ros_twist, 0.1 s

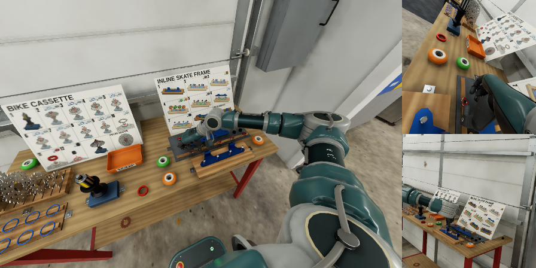R 495 -134 28, 0 0 -100, 44 90 0, 17, tips 17 25 106, 17 69 107, 6 44 75, -10 40 66, -22 39 60. Base. Head -23 48. Camera 126 -35 566, 62 -26 -74, -39 -92 0

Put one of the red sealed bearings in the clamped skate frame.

twist: {linear: {x: 0.002, y: -0.005, z: -0.037}, angular: {x: 0.00, y: 0.00, z: 0.00}}
gripper: {position: 0.017}
thumb: {thumb_x: 0.000, thumb_y: 0.000, thumb_z: 0.000}
index: {index_x: 0.000, index_y: 0.000, index_z: 0.000}
middle: {middle_x: 0.000, middle_y: 0.000, middle_z: 0.000}
ring: {ring_x: 0.000, ring_y: 0.000, ring_z: 0.000}
little: {little_x: 0.000, little_y: 0.000, little_z: 0.000}
cmd_vel: {linear: {x: 0.000, y: 0.000}, angular: {z: 0.00}}
head: {pan: 0.00, tilt: 0.00}
